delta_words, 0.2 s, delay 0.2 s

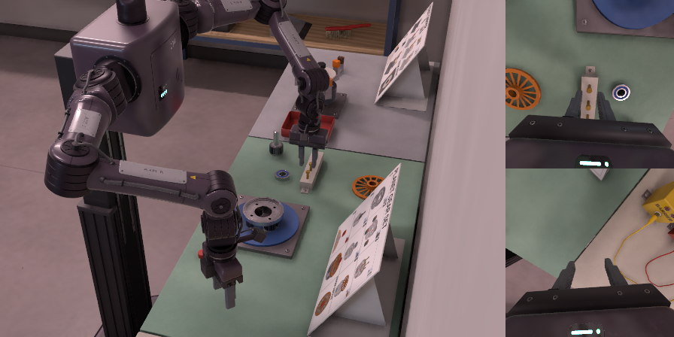R -81 1094 1048, 0 100 0, 45 0 -89, 56. L 154 1200 1702, 0 100 0, -95 0 32, 28. Base. Camera 1289, -1 58 81, 100 2 0

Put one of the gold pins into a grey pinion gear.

R right 0 L right 2 down 25 near 2 B500500500
